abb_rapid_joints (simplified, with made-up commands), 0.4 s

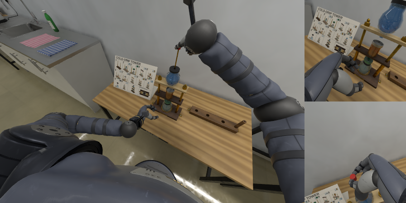R joints 79 9 -61 101 25 -95 125, 609 77 1233, 48 62 -62, 79 -61 0, 5, tips 15 32 124, 16 59 125, 7 45 63, -10 43 56, -22 42 51. L joints 19 53 -70 134 -23 -69 143, 420 121 911, 47 -61 -64, -79 -62 0, 37, tips 15 -21 124, 24 -73 126, 6 -73 125, -10 -40 66, -22 -39 59. Torso joints 750. Base. Camera 119 26 1453, 56 21 -80, 35 -94 0
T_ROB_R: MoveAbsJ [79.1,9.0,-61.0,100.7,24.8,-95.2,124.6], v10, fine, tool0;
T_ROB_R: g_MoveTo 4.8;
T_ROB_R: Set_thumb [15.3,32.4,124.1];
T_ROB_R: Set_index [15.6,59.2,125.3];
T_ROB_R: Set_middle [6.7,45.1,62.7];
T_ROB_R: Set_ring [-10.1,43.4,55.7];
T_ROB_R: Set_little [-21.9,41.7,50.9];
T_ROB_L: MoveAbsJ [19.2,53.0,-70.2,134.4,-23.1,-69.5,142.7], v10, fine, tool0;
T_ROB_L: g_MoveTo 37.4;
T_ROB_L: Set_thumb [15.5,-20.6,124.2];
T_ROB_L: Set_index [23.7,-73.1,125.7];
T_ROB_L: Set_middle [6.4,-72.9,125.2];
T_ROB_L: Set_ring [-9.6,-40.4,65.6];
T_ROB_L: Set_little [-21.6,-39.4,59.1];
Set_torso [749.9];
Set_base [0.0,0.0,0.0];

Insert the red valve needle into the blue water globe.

T_ROB_R: MoveAbsJ [75.4,10.1,-63.1,102.1,22.0,-93.3,126.1], v100, fine, tool0;
T_ROB_R: g_MoveTo 0.0;
T_ROB_R: Set_thumb [16.9,46.8,119.3];
T_ROB_R: Set_index [17.8,45.7,120.4];
T_ROB_R: Set_middle [6.7,45.0,62.6];
T_ROB_R: Set_ring [-10.3,43.7,55.5];
T_ROB_R: Set_little [-21.3,41.0,51.1];
T_ROB_L: g_MoveTo 37.6;
T_ROB_L: Set_thumb [15.6,-20.4,124.2];
T_ROB_L: Set_index [24.5,-73.3,124.8];
T_ROB_L: Set_middle [6.6,-73.2,125.3];
T_ROB_L: Set_ring [-9.6,-40.0,65.1];
T_ROB_L: Set_little [-21.4,-39.4,59.1];
Set_base [-0.2,0.0,0.0];
